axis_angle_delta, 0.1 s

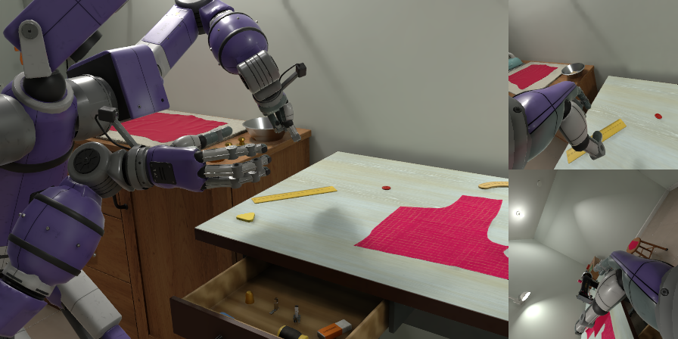R 516 55 287, 44 89 13, 90 -44 -4, 96, tips 15 -12 123, 21 106 124, 4 106 125, -13 107 122. L 312 500 151, 29 26 -92, 68 -74 1, 32, tips 16 -14 110, 16 -79 110, 6 -44 74, -10 -40 66. Camera 1034 -572 524, -59 74 -33, 79 61 -5

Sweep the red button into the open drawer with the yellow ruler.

right position: 0.0 0.0 0.0; rotation: 0.43 -0.87 0.22 0.1
left position: -1.4 0.2 -5.1; rotation: -0.26 0.32 0.91 4.4; gripper: 2.9; thumb: -0.1 -0.2 0.0; index: 0.0 0.3 -0.1; middle: 0.0 0.0 0.0; ring: 0.0 -0.1 0.0
